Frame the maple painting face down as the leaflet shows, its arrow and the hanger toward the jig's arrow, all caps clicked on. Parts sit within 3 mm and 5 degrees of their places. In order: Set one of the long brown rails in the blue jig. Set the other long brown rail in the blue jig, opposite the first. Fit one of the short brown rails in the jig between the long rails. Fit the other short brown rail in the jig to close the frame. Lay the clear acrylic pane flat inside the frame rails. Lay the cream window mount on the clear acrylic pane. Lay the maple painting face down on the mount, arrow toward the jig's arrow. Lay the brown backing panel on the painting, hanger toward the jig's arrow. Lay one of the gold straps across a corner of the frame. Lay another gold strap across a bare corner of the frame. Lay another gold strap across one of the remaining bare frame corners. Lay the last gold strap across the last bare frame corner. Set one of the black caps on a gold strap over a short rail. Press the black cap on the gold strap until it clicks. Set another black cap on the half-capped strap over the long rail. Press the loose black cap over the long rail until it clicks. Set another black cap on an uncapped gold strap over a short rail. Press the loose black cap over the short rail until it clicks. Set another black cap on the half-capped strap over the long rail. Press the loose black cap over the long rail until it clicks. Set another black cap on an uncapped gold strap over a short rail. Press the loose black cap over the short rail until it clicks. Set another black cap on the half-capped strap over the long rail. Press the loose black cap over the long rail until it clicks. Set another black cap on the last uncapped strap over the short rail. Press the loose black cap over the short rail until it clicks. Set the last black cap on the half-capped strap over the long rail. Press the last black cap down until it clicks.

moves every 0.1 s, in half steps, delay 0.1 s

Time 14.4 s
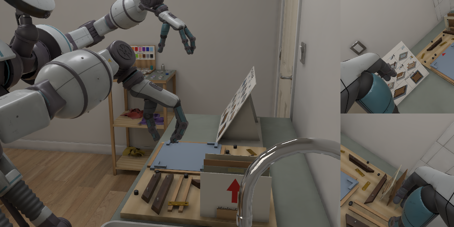C517 R494591501505600500598495481031t521532653i530584654m506584654e402559410 L506551663500600500410500544119t521514652i530370654m506370654e399538740

hold
hold
hold
R498518498
R498540498
R496564501
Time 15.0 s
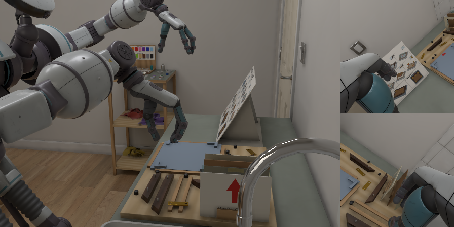C517 R494593502505600499598495482031t521532653i530584654m506584654e403559411 L506551663500600500410500544119t521514652i530370654m506370654e399538740

R496578501e487528497
R494590501e485530497
R494594499e483536497
R494590499e484538499
R494580499e486534501
